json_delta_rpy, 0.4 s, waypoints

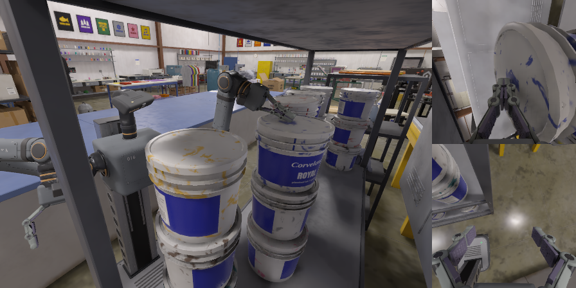R 387 -332 1134, 43 -16 -89, -11 -99 12, 106. L 675 233 1407, 91 16 -38, -38 -7 -92, 0. Camera 922 -334 1557, -64 66 -39, 72 70 1

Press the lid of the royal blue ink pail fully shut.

{"right": {"position": {"x": -1.2, "y": 0.1, "z": 0.4}, "rotation": {"roll": -0.1, "pitch": -0.1, "yaw": 0.0}}, "left": {"position": {"x": -6.0, "y": -1.9, "z": -7.6}, "rotation": {"roll": 0.0, "pitch": 1.7, "yaw": 0.5}}}
